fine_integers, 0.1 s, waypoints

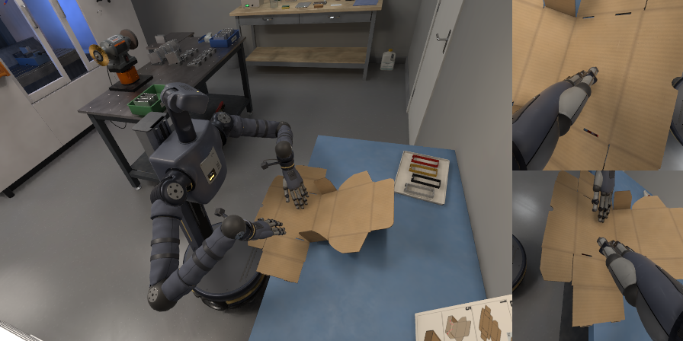R 401 -230 922, -4 -8 -100, 44 89 -8, 29, tips 55 104 74, 27 143 97, 5 153 102, -18 142 101, -40 123 85. L 415 104 848, -24 23 -94, -70 64 33, 29, tips 56 -104 74, 26 -144 97, 5 -151 105, -17 -145 97, -40 -120 88. Base. Camera 676 -713 1783, -33 66 -67, 93 34 -12
40059,-22951,92236,-7138,-30364,1278,2900,5507,10421,7421,2703,14318,9698,482,15325,10168,-1754,14179,10147,-3968,12294,8508,41462,10383,84811,12019,-27216,-4638,2878,5551,-10356,7426,2637,-14369,9711,486,-15101,10451,-1750,-14478,9735,-3960,-12043,8839,0,0,0

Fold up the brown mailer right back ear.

40099,-22906,92212,-7137,-30326,1299,2895,5504,10424,7417,2691,14408,9613,467,15376,10132,-1752,14350,9801,-3972,12292,8510,41357,10448,85803,11785,-26938,-5254,2267,5636,-10333,7436,2656,-14444,9573,623,-13763,11620,-1754,-14542,9723,-4023,-12285,8513,0,3,-2
